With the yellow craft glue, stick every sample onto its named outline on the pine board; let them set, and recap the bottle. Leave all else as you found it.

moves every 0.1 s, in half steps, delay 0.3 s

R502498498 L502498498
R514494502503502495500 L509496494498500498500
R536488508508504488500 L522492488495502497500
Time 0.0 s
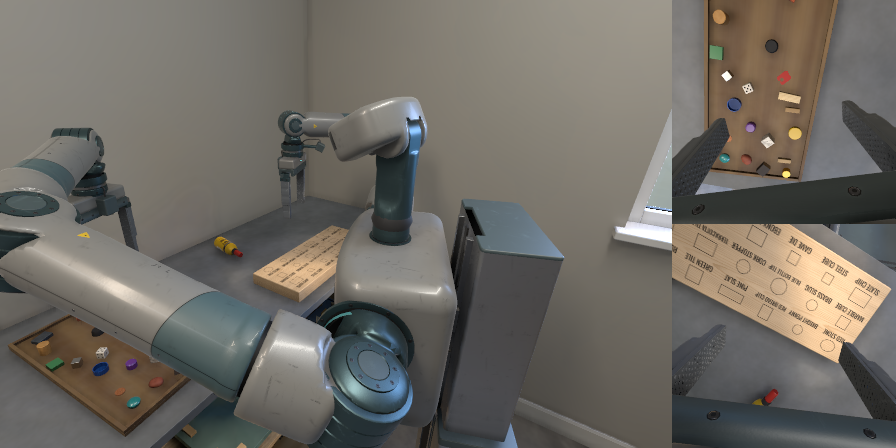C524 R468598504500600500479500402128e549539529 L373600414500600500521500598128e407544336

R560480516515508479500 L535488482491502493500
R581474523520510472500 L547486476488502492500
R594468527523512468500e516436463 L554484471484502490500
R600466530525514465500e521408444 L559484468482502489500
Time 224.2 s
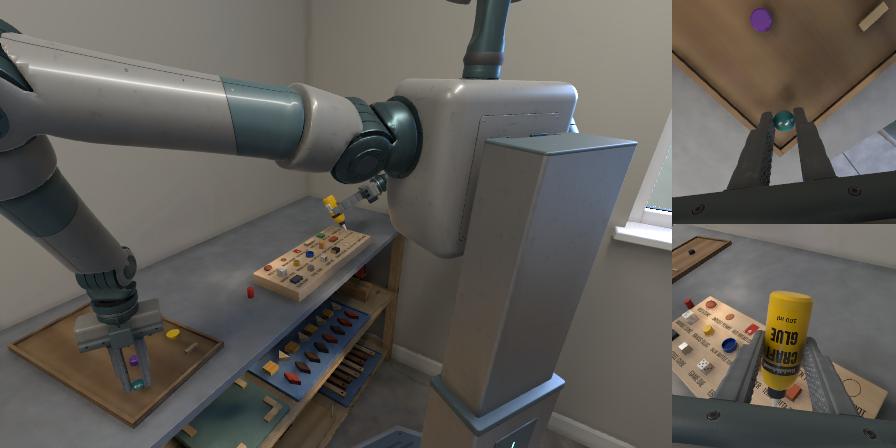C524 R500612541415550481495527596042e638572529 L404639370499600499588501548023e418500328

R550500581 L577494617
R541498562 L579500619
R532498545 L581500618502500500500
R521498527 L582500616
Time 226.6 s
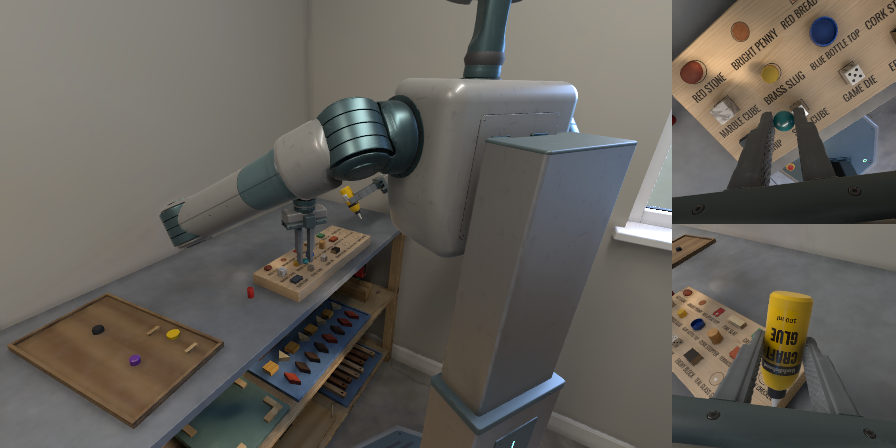C524 R515612565415549481495527596042e642570528 L480633483500600499588501547023e420574420

L578502617
L578500617
L578500617
L573500609
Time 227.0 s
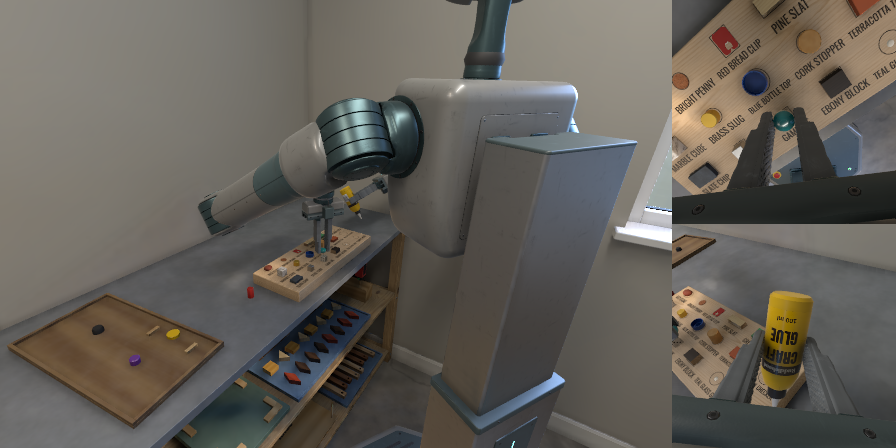C524 R515612565415549481495528596042e642570528 L493634502499600499588501547023e432576440

L565500599
L554500578
L538498556
L522498533e531486529
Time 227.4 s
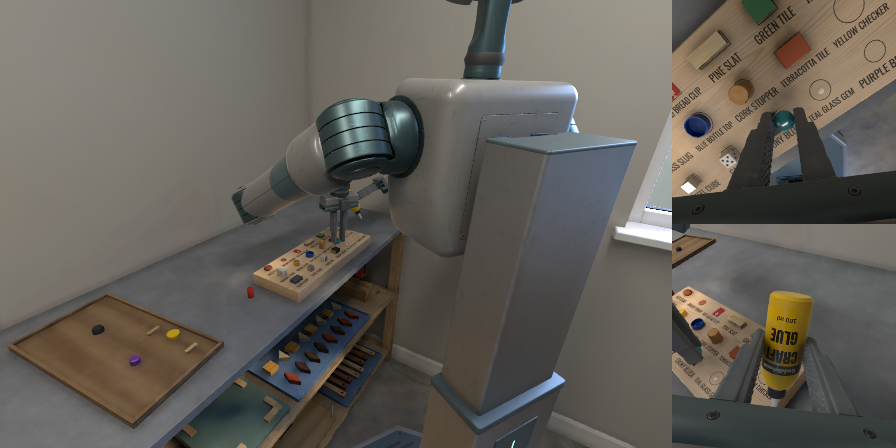C524 R515612565415549481495528596042e642570528 L506634521499600499588501547023e448575457

hold
hold
hold
hold
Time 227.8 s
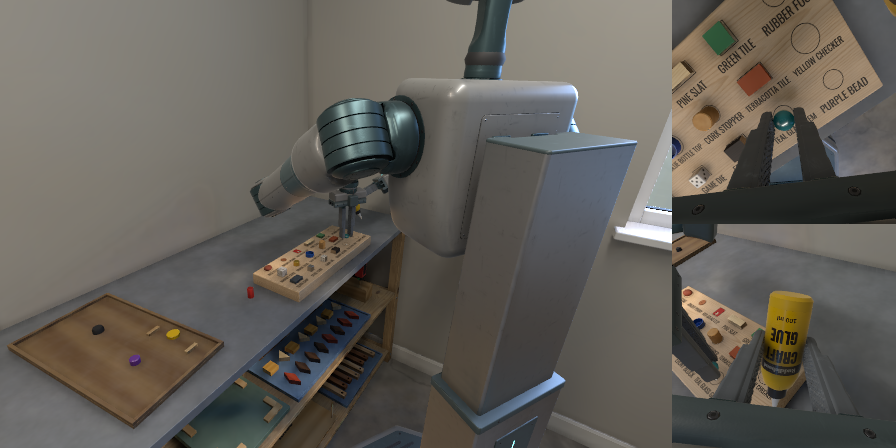C524 R515612565415549481495528596042e642570528 L512634531499600500588501547023e458573465

hold
hold
R497498496 L495498495
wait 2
R497496494
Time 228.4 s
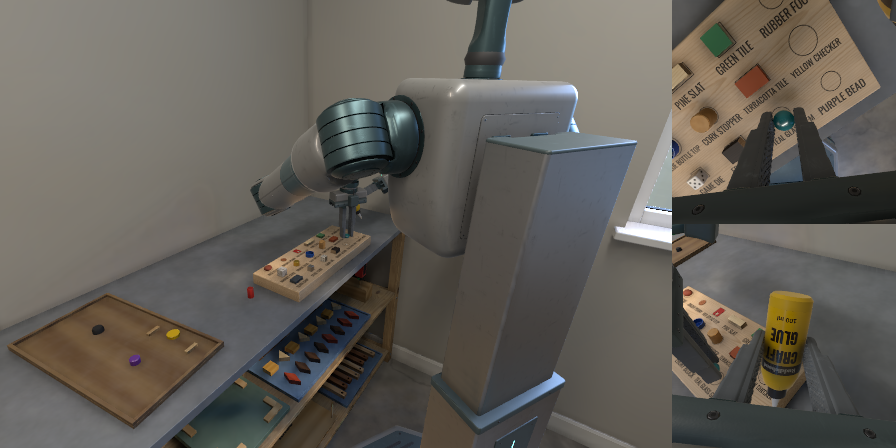C524 R515612565415549481495528596042e642570528 L512634531499600500588501547023e458572465

hold
R499496496
hold
L499504494
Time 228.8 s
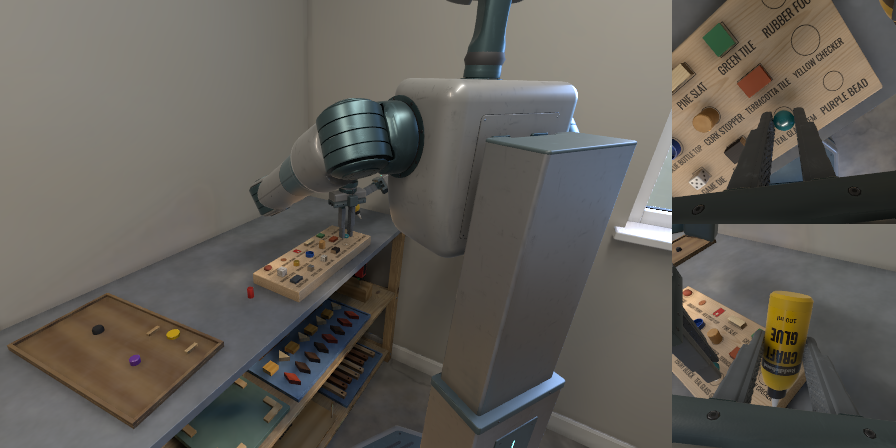C524 R514612565415549481495528596042e642570528 L512634531499600500588500547023e458573465

L502518489
L504528487500500498500
L504530487
L501524492
L499520494
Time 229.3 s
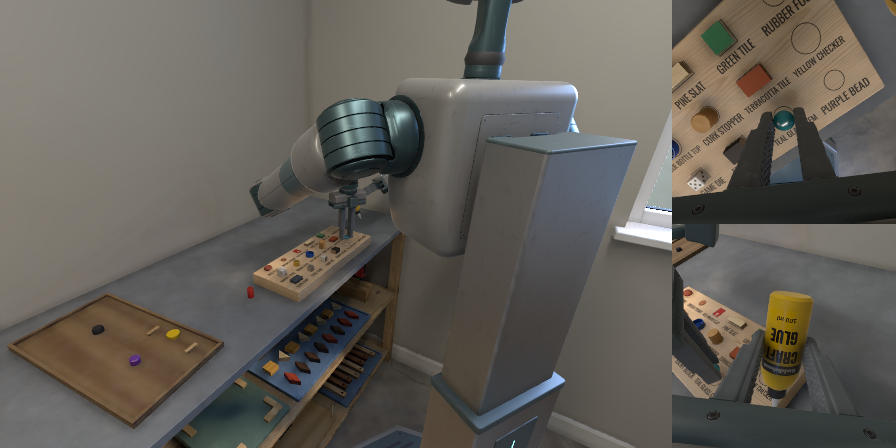C524 R515612565415549481495528596042e642570528 L512636530499600500588501547023e458573465

L499516496
hold
L499504496500500500500
hold
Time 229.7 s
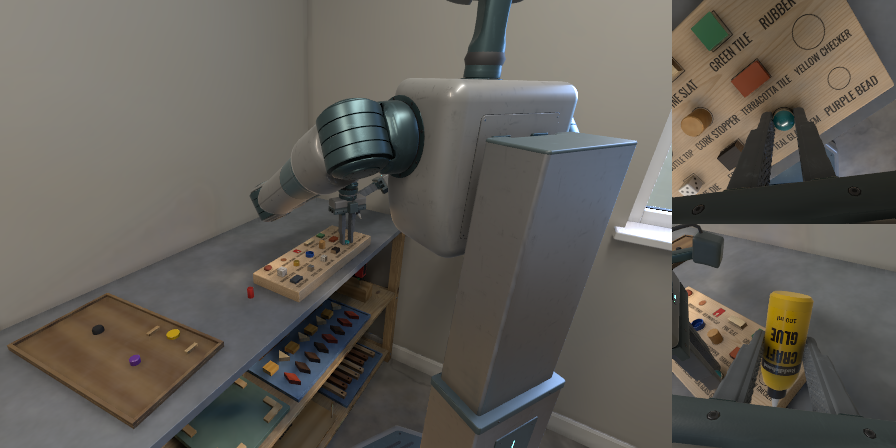C524 R515612565415549481495528596042e642570528 L512640529500600500588500547023e458576463

hold
L500498498
hold
hold
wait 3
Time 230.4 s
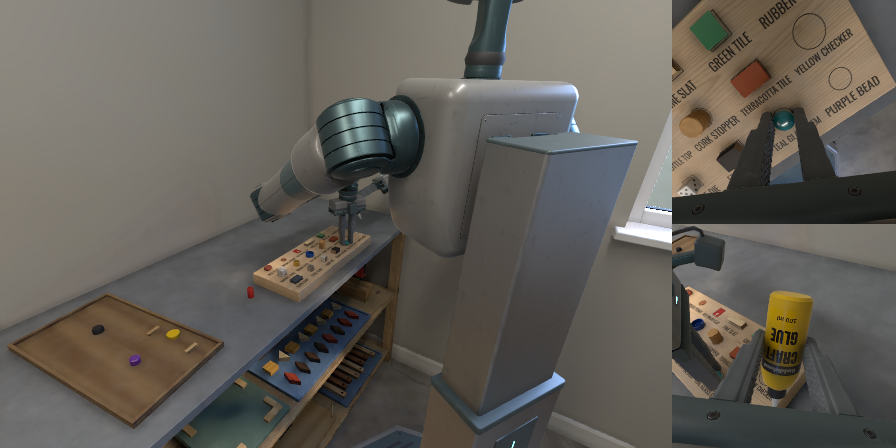C524 R515612565415549481495528596042e642570528 L512641529500600500588500547023e458576463

hold
hold
L499498496500500500513
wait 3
L500494498
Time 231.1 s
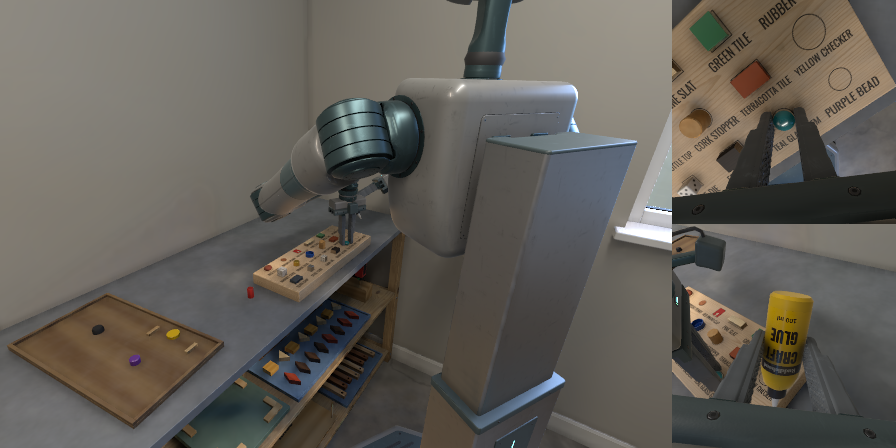C524 R515612565415549481495528596042e642570528 L512641529500600500588500547035e458576463

L499474496
L497448494
L476432480
L447430460500502500500
L417450439500506500500
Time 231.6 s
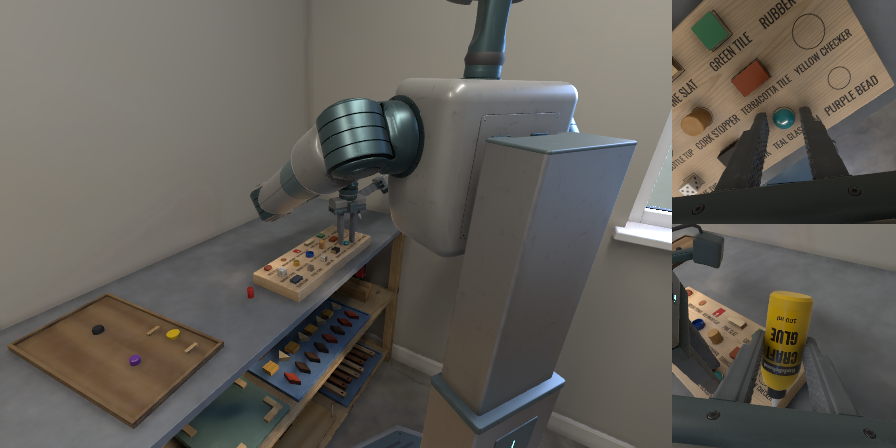C524 R515612565415549481495528596042e642570528 L512639529500600499588500547036e458576463

L398472426
L389492417500508500500e403492417
L386498414498508500500
L386500414498508500500
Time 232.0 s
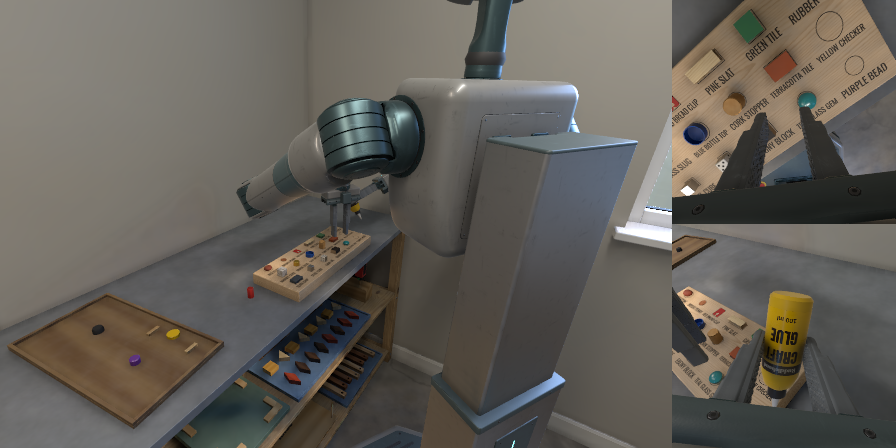C524 R515612565415549481495528596042e642570528 L504629523500600500589500546036e450572460

L384500414498506500500
L384500414500506500500
L384500414500506500500
L384502414500508500500
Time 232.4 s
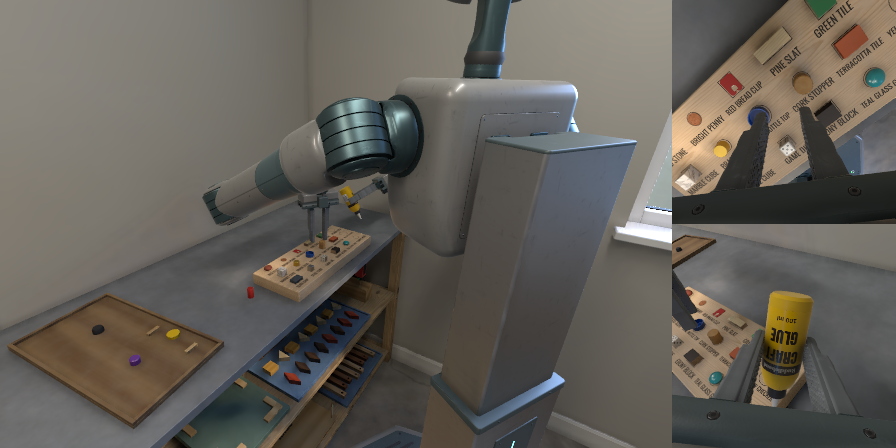C524 R514612565415549481495528596042e642570528 L485629510500600500591500542036e434571446

L384500414498508500500
L386502414498508500500e439464391
L386500414498506500500
L386500416500506500500
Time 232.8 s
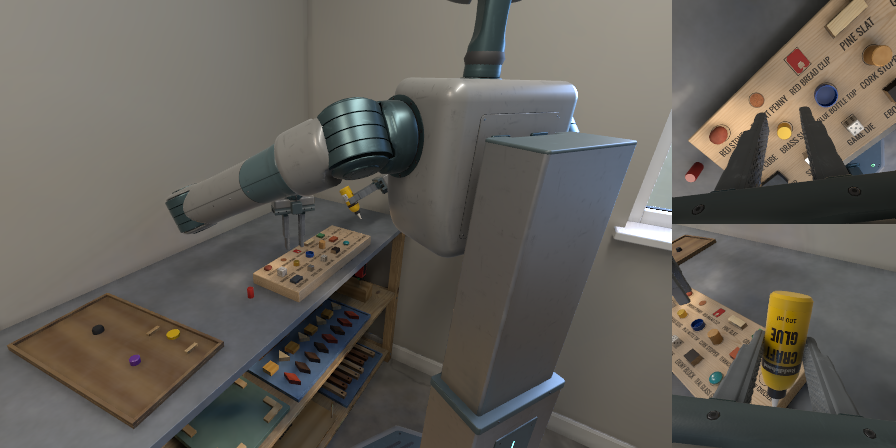C524 R514612565415549481495528596042e642570528 L465629496500600500592500539036e420569427

L386500414500506500500
L386500414500508500500
L386500416500508502500
L386500416500508502500
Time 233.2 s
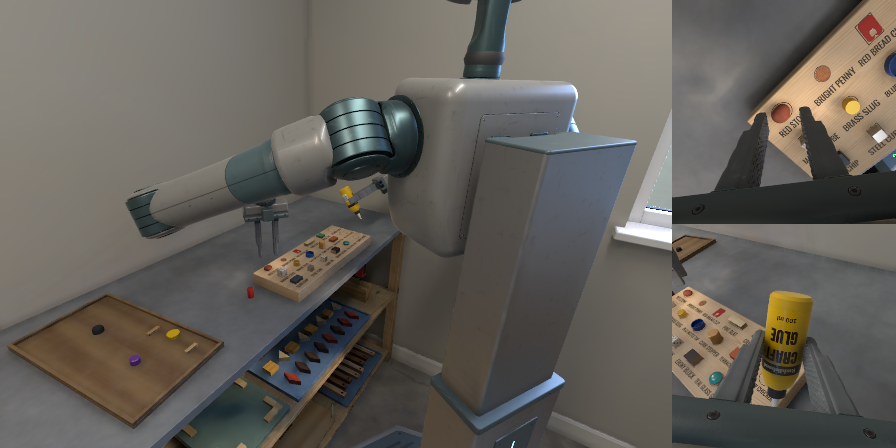C524 R514612565415549481495528596042e642570528 L446630483500600500594500535036e410563408

L386500416500506502500
L384498416500506500500
L386498416500506500500
L386500416500508500500
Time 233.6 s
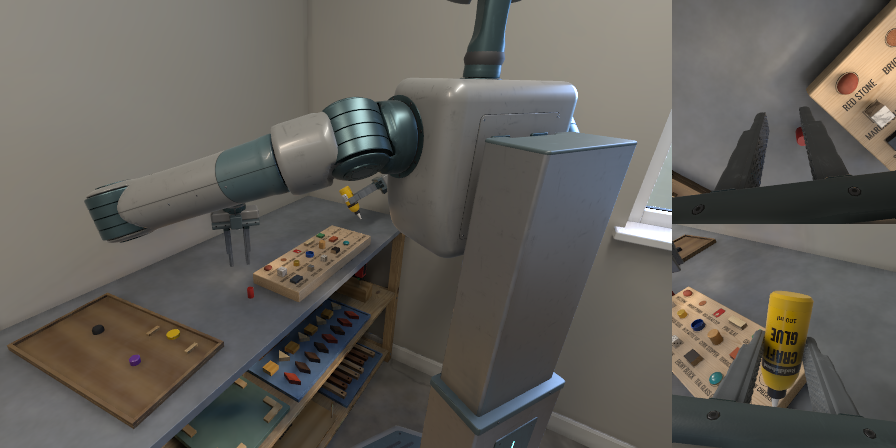C524 R514612564415549481495527596042e642570528 L427630469500600500595500531036e405555389

L386500416500508502500
L386500416500508502500
R500498498 L386498416500506502500
R478498500 L386498416500506500500
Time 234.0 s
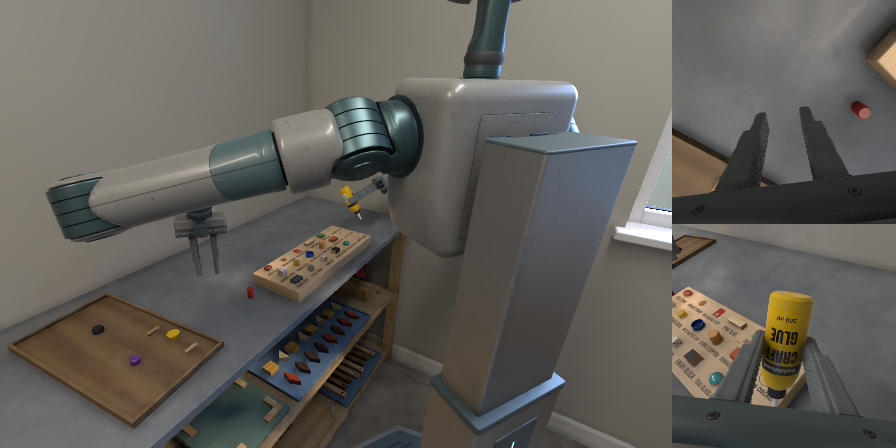C524 R514612564415549481495527596042e642570528 L408630456501600500596499527036e403548374

R449498500 L386500416500506500500
R417500502 L386500416500508500500
R393500504 L386502416498508502500
R379502504 L386508416500508502500
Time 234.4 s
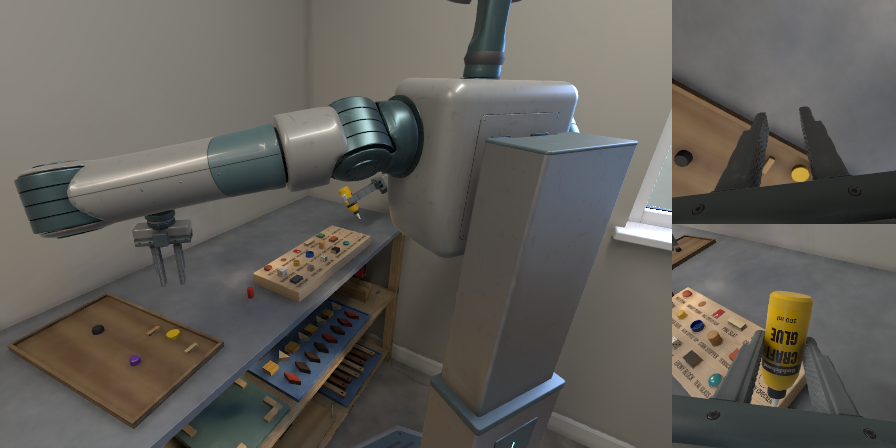C524 R512612564415549481495528596042e641570528 L389631442501600500597499523036e403540362

R377504503 L391516417500506502500
R395518502 L400528424500506502500
R420536497 L413538431500506502500e498508511
R459544497 L434538448e497516517
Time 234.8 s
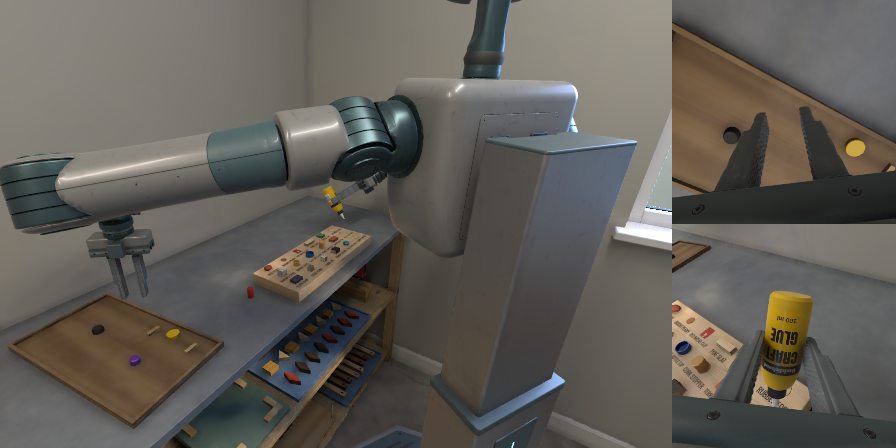C524 R495612565415549481494528596042e626571531 L370632429501600500598499519036e404536356

R487544496 L453532461498504502500
R504530497 L474518478
L488508488
hold
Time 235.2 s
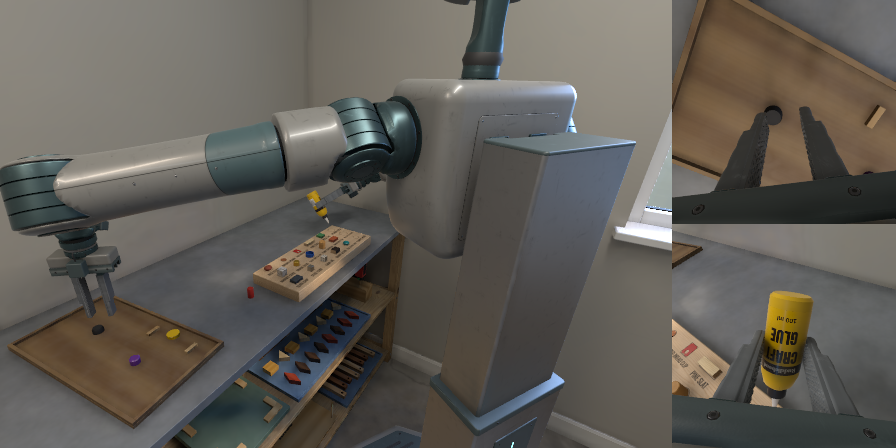C524 R482618565415549481495527596042e610574531 L355638419501600500599499516036e404537356

hold
hold
R504496497
R504496497
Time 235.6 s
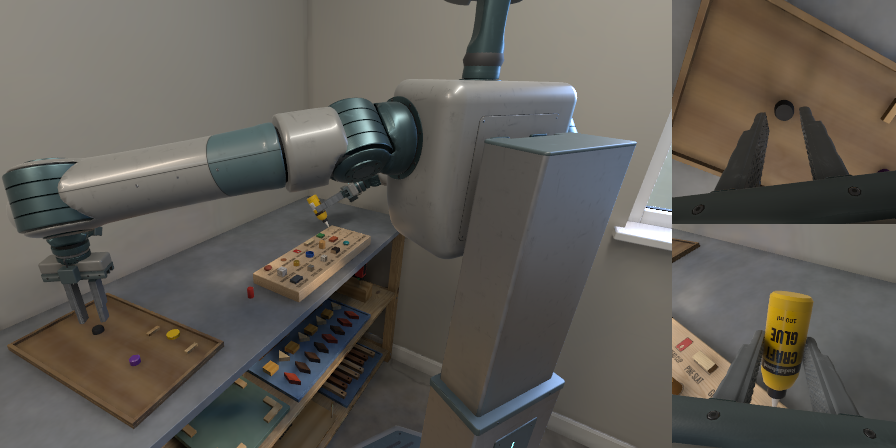C524 R482621565415549482495527596042e610576529 L352640417500600499599500515036e404538357

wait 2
R506496499 L506496499
L506496501
hold
L506496499
R504498499 L504496499
hold
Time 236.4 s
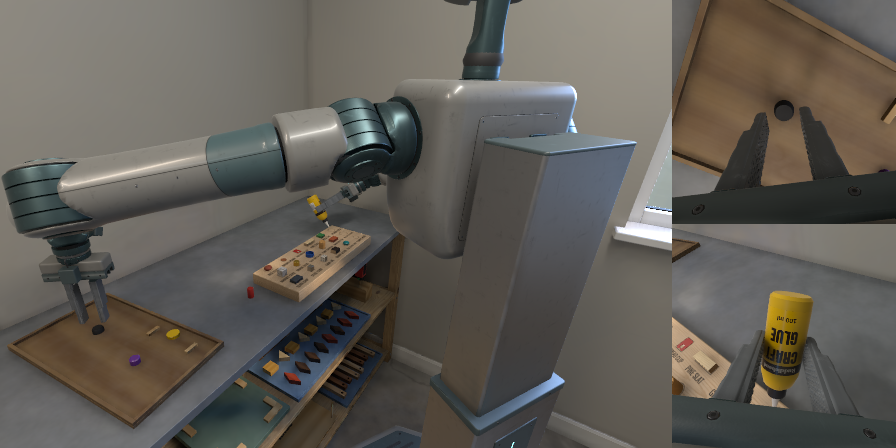C524 R482621565415549482495527596042e610576529 L353640417500600499599500515036e404538357

hold
R506500497 L502510498
R510504496 L500522498502500502500
R511508494 L502532498
R511508494 L502532498
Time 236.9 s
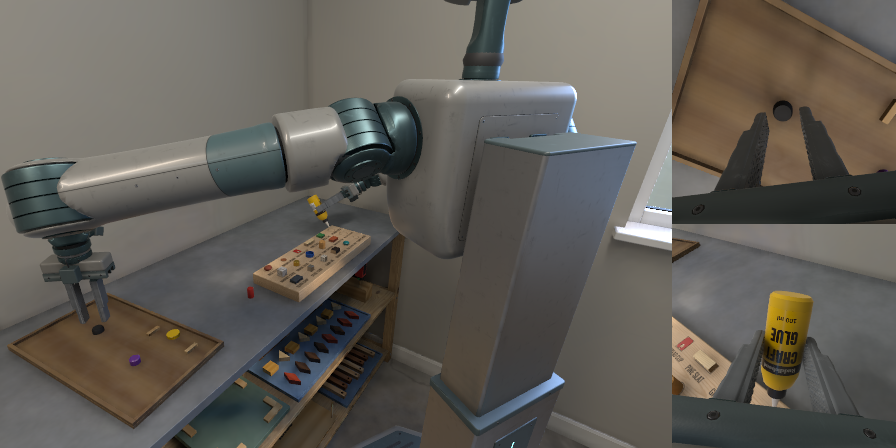C524 R483621565415549481495527596042e610576529 L353640417500600499599500515036e404538357

R511508494 L502528500
R511508496 L502524500
hold
L504508497
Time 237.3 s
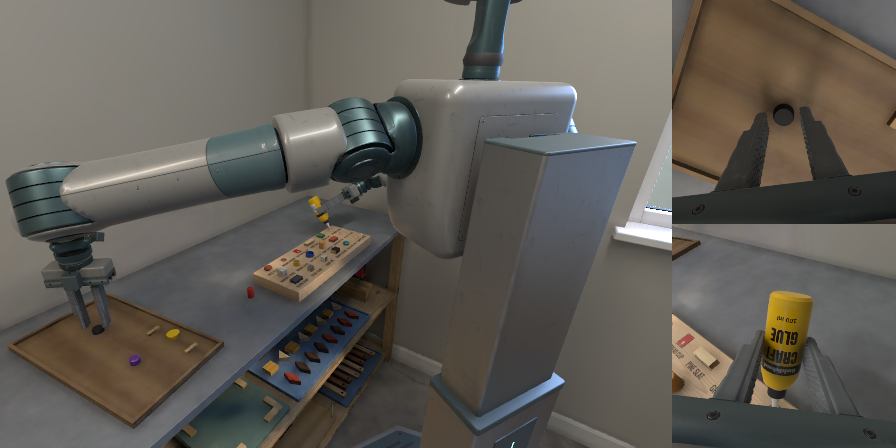C524 R484623565415549481495527596042e611577529 L353645417500600500599500515036e404540358

hold
hold
L502496500
hold
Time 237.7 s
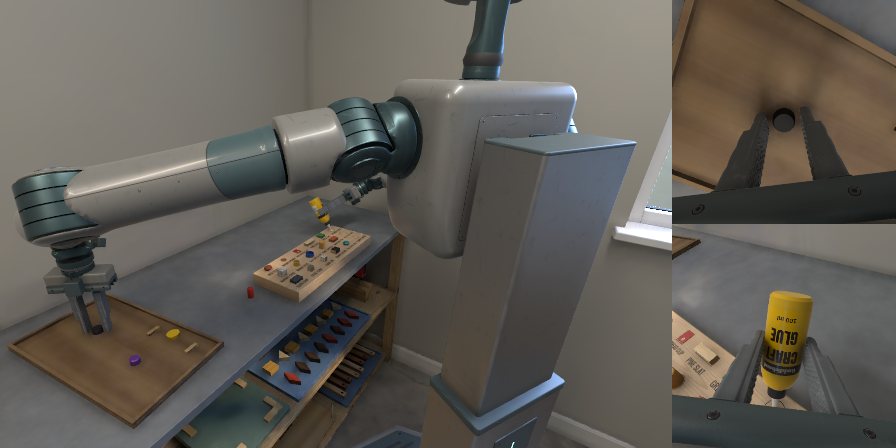C524 R485624564415549482495527596042e612577529 L353648417500600500599500515036e404542359

hold
R504498497502500502500
L502496500
hold
R504498499500500500500
hold
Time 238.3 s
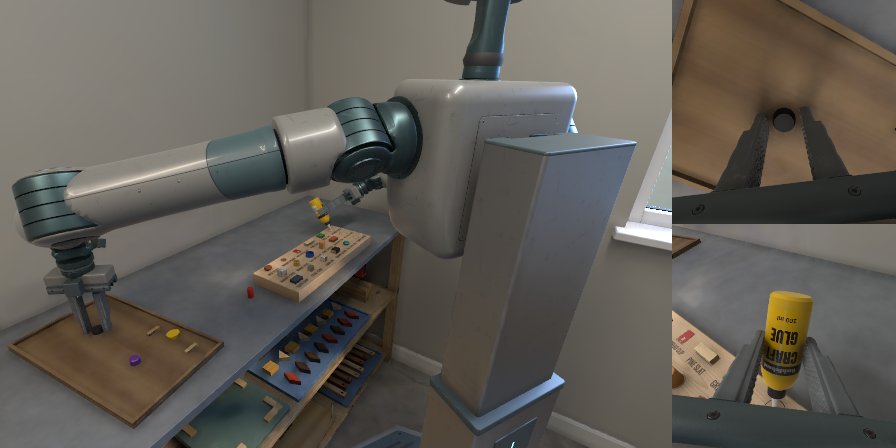C524 R485624564415549482495527596042e612577529 L353648417500600500599500515036e404542359

hold
R502498498
hold
L502496500500500500484
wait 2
L502498500500500500494
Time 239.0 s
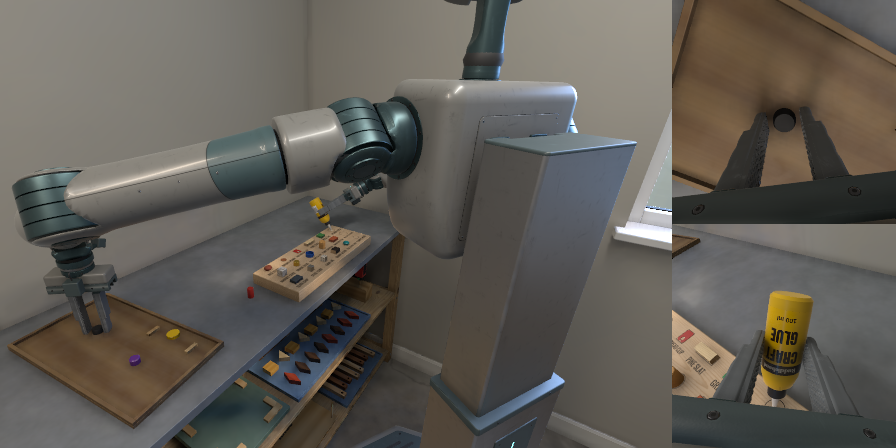C524 R485624564415549482495527596042e612577529 L352648417500600500599500515036e404542359

R500486500 L502482500
R494464501 L504454499
R496440513 L509422507
R505422530 L523398516
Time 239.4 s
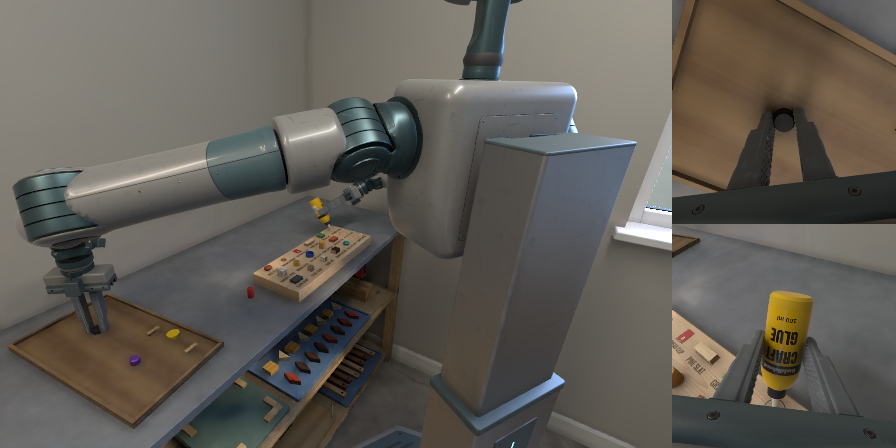C524 R485624564415549482495527596042e612577529 L352648417500600500599500515023e404542360

R527430552 L543402539
R550454571 L570430565
R569478586 L588462587
R578494590 L598484597
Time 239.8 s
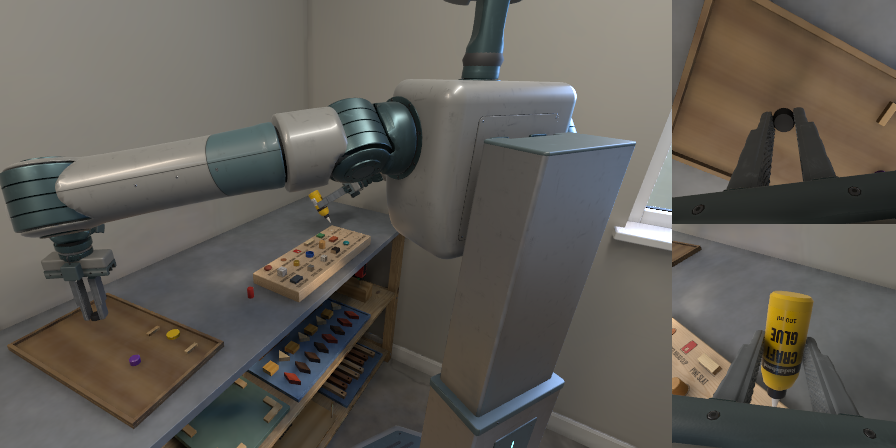C524 R484615567415549482495527596042e612574531 L354636419499600500599501515023e404538356

R575496587 L600494601
R570498577 L602498600e493530554
R559496563 L604500600e492532562
R546498547 L604500598
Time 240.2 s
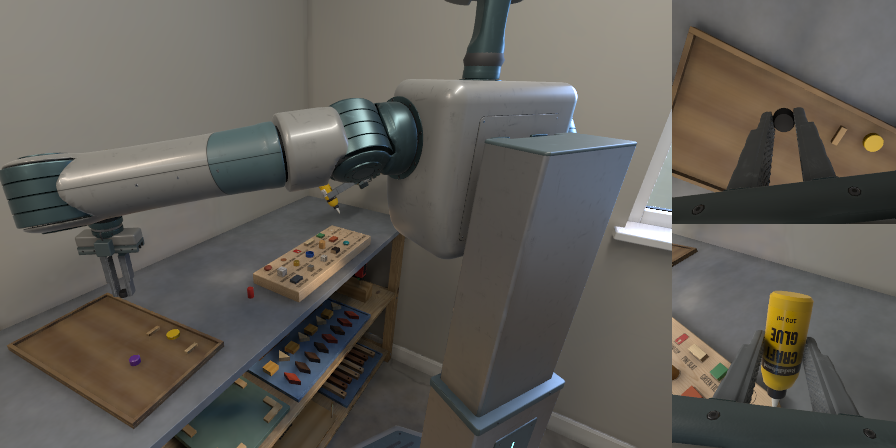C524 R495612581415549482495527596042e613569533 L368630432499600500599501515023e404536358

R532496531 L602500600
L602498600
R509498505 L602498600
L602498600
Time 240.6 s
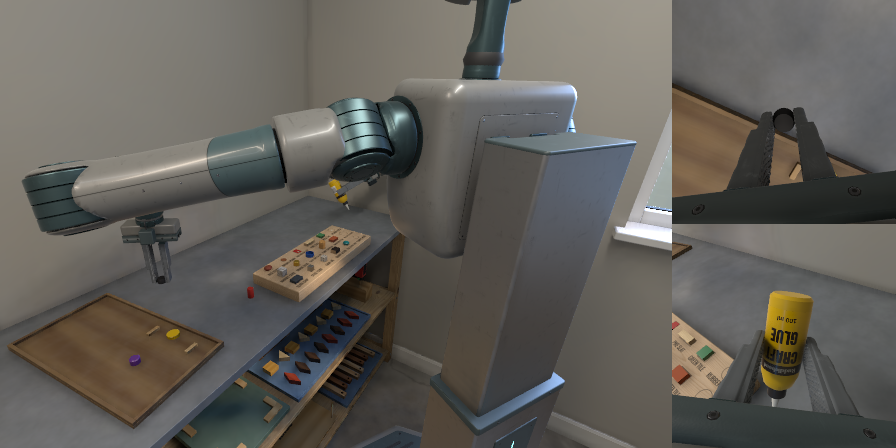C524 R504612591415549482495527596042e611566534 L384630449500600500599500515023e403541366

L604498600
L604500600
L604500600
L602500600e521536612
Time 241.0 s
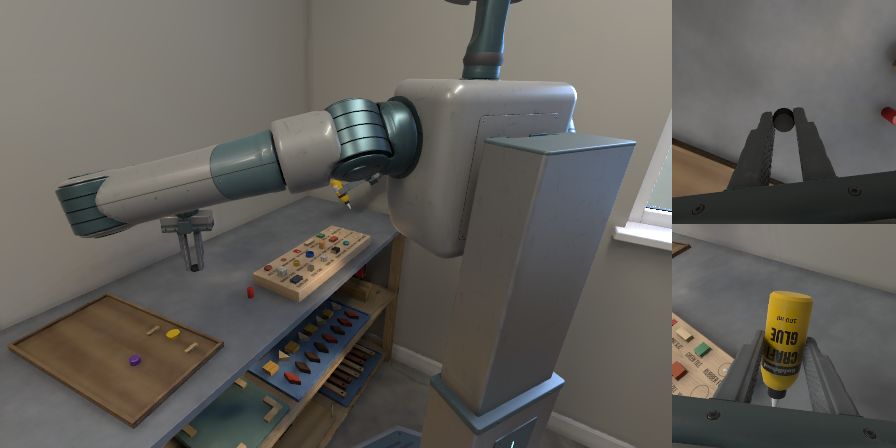C524 R505612593415549482495527596042e611565535 L401630465500600500599500515023e403548379

L602500600
L602498600
L604498600
L602498600
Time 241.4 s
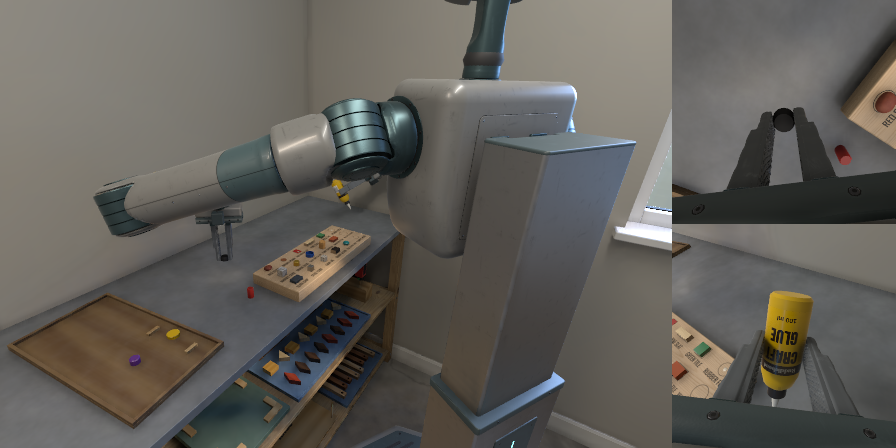C524 R505612593415549482495527596042e611565535 L418631482500600500599500515023e405555395

L602498600
L602500600
L602500600
L602500600502500500500e566512617
